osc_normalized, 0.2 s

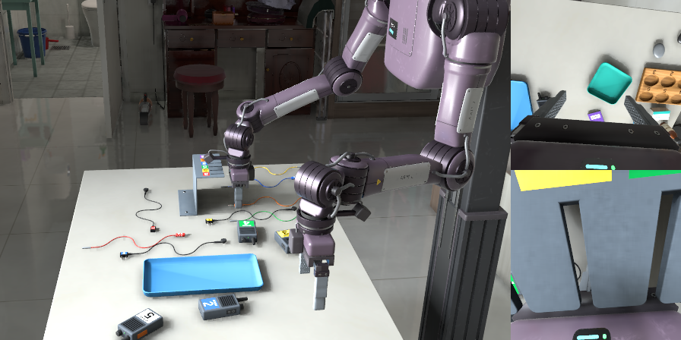R 461 -297 13, 0 0 -100, -1 -100 0, 9. L 412 414 191, 0 0 -100, 0 100 0, 110. Base. Camera 682 1420 871, -14 -91 -40, -99 14 2

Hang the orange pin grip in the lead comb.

[0.000, 0.003, 0.088, 0.004, -0.008, -0.013, 1.00, 0.000, 0.000, 0.000, 0.000, 0.000, 0.000, -1.00, 0.000, 0.000, 0.000]
